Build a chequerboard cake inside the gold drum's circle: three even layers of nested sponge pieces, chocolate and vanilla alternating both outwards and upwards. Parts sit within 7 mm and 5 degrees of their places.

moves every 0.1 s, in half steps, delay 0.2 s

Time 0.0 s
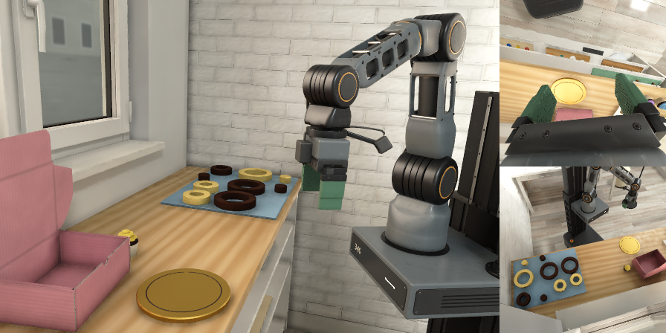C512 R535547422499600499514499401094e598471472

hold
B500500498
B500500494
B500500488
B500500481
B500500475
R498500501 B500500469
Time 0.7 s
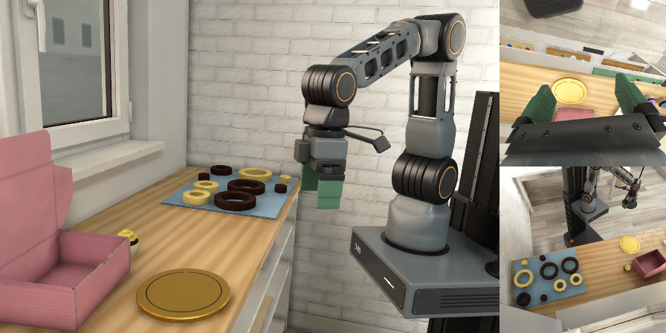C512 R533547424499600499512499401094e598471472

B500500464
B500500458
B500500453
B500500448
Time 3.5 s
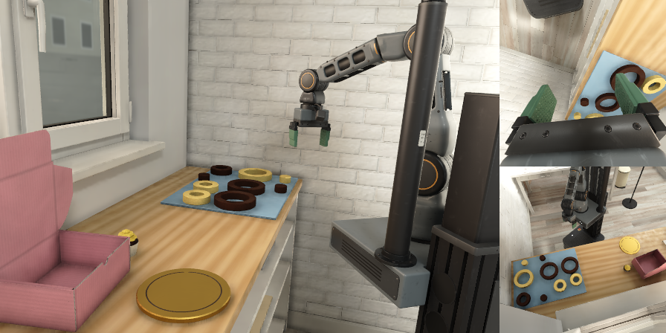C512 R555547564499600501403499477094e611471505

B500500437
B500500442
B500500447
R499500498 B500500452
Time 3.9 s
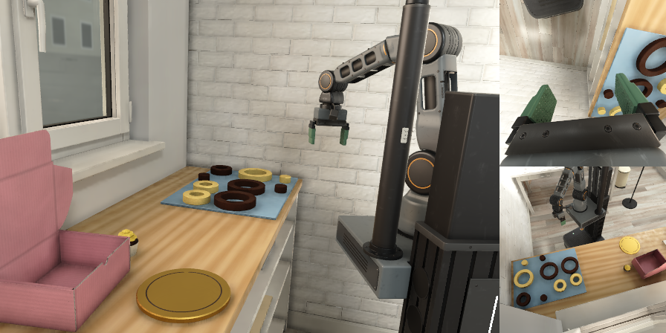C512 R572547575499600501400499496094e616471507

B500500458
B500500463
B500500469
B500500474
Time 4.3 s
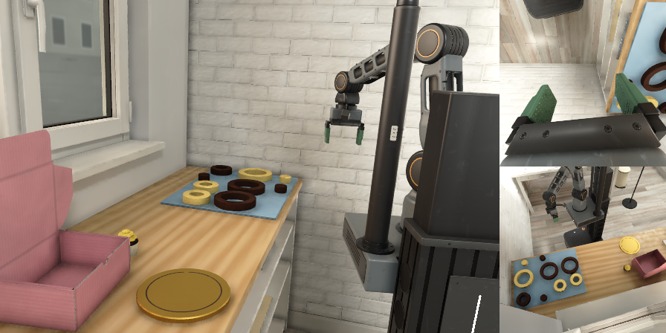C512 R585547581499600501400499509094e619471508

B500500480
B500500486
R497500500 B500500493
B503500498
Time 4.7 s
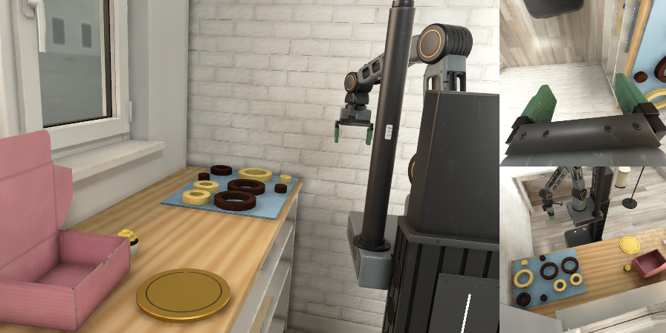C512 R592547583500600501401499516094e621471508

B514500500
R502500501 B530500500
B545500500
B553500500
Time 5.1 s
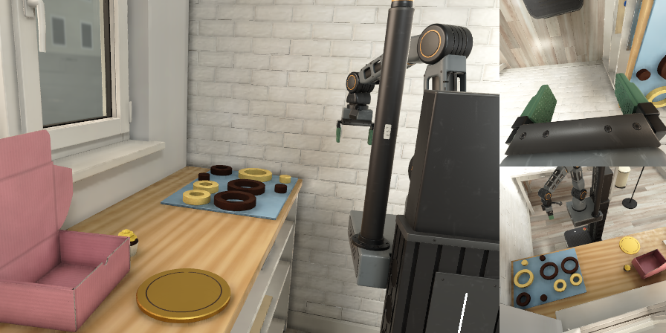C512 R593546587500600501402499517094e622471514

B555500500
B551500500
B542500500
B527500500
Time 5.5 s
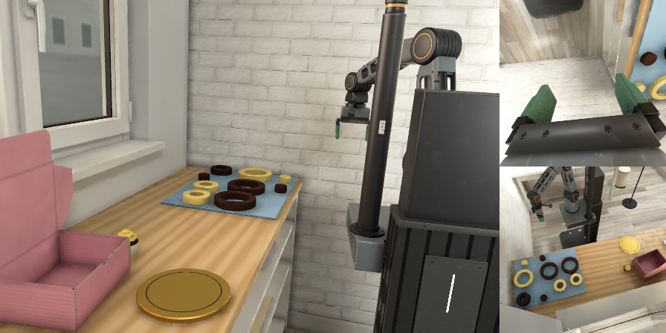C512 R597547609500600501402499517094e626471535

hold
B502500504
B502500511
B505500520
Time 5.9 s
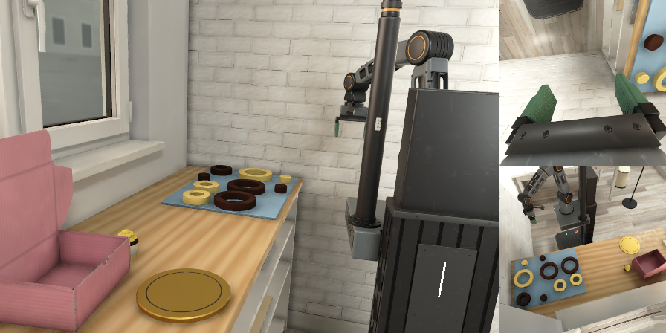C512 R599547618500600501402499517094e627471542

B508500528
R498500499 B510500534
B512500541
B513501547
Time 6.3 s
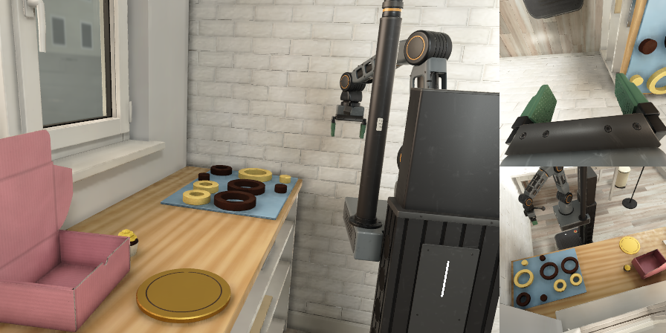C512 R594547618500600501401499513094e626471544

B515501553
B517501558
B519501563
B520501569
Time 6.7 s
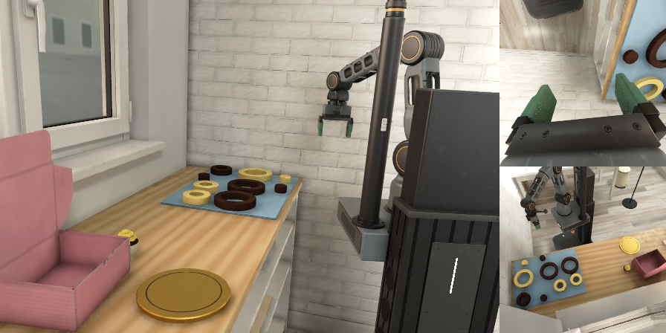C512 R579547618499600501400499497094e622471551

R499500498 B521501573
B523502577
B524502580
B524502583
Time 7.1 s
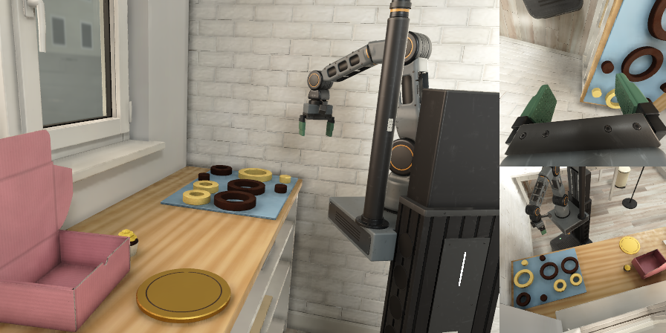C512 R560547615499600501403499477094e615471557

B524502583
B525502586
B526502587
B526502587
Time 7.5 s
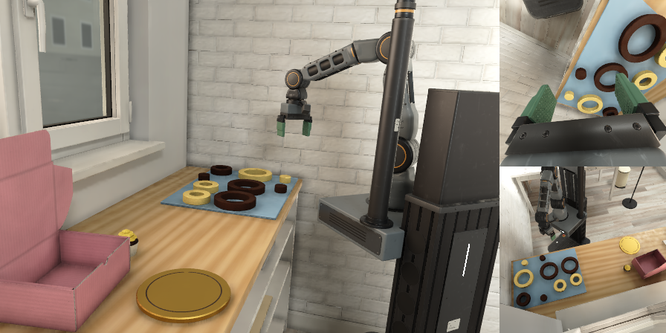C512 R541547607499600500410499457094e608471562

B525502587
B525502585
B525502584
B524502581
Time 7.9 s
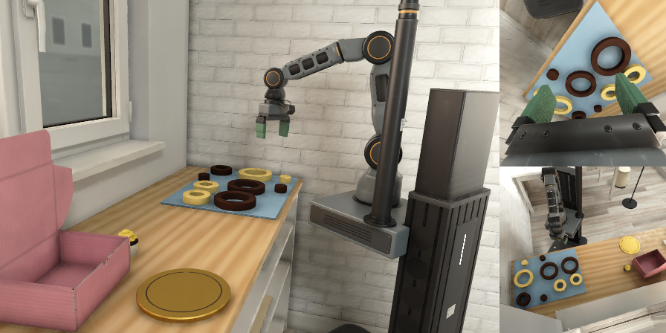C512 R522547593499600500424499435094e598471566

B523502579
B522502575
B521502570
B519502565
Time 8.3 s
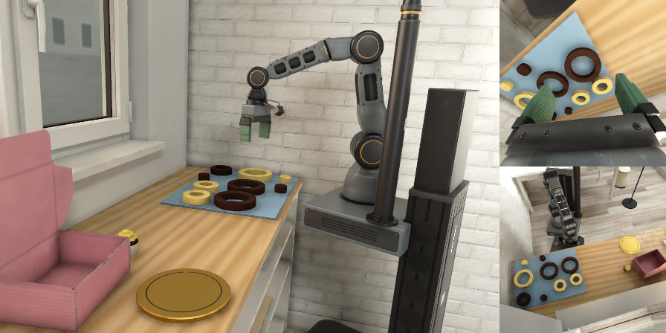C512 R506547572499600500444499417094e585471567

B518502561
B516502556
B515502550
B513501543
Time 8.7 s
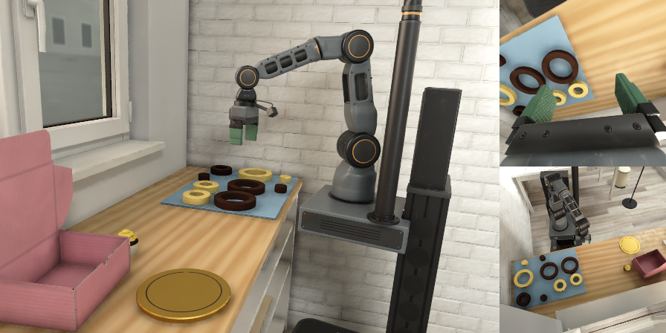C512 R498547556499600500461499408094e577471566

B511501536
R499500502 B509501530
B507501524
B505501517
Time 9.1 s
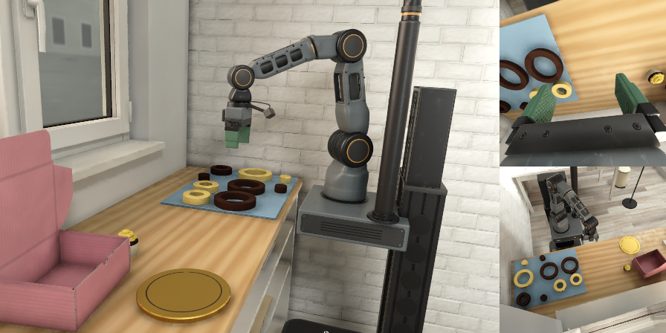C512 R494547546499600500471500404094e573471565

B502501510
hold
hold
hold
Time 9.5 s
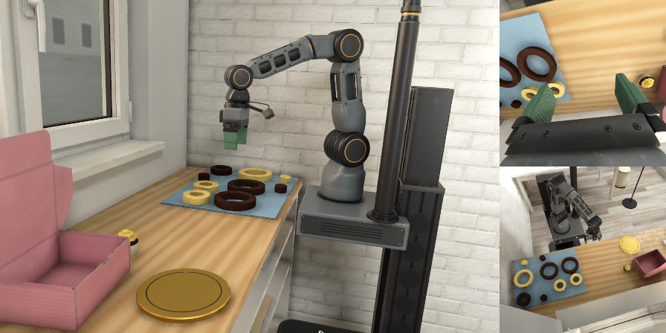C512 R493547541499600500476499403094e571471564

R499500502
hold
hold
R500504517 B500500500
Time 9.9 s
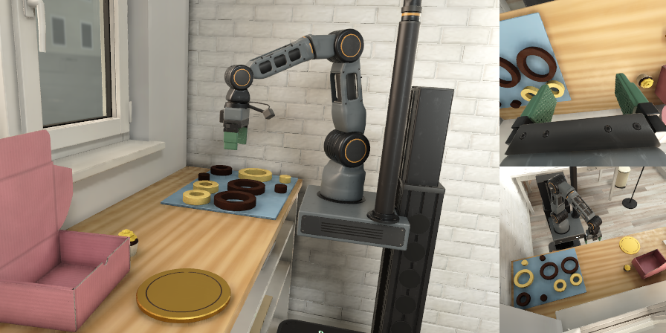C512 R493547541499600500476499403094e571471564

R500510539501500503473
R500530560501502506500
R501550570501502506500
R502562576502502504500
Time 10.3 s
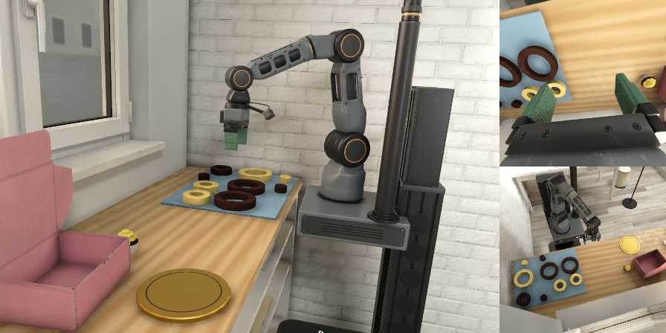C512 R493548545498600500476499403094e571471565

R500566578501502506500
R500568578503502507500
R502570576503502507500
R500572575
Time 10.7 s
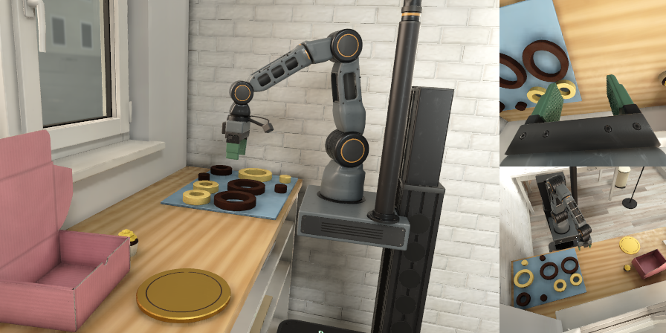C512 R493562562494600500475499403067e569472567

R500572575502502504500
R501574573503502507500
R501572570503500507500
R501572566502500504500
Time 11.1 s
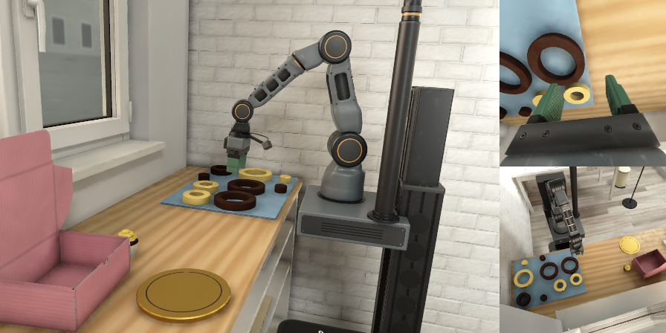C512 R493577578491600502473499404067e561473570

R500568558502502504500
R500556539502502504500
R500540522
R500522510
